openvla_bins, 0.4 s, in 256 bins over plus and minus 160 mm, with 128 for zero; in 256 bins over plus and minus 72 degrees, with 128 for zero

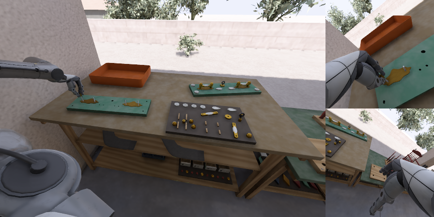R 614 125 207, 0 78 62, 49 -54 68, 104, tips 9 -10 133, 25 112 135, 7 113 135, -11 113 131. L -489 -87 758, 3 76 65, -12 65 -75, 4, tips 17 -39 134, 26 -59 136, 6 -60 135, -11 -46 60. Base. Head 29 39. Camera 483, 0 -78 -63

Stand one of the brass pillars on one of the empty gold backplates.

128 128 128 128 128 128 255 128 128 128 128 128 128 128 128 128 128 128 128 130 128 127 128 128 128 0 127 128 128 128 128 128 128 128 128 128 128 128 128 128 128 128 128
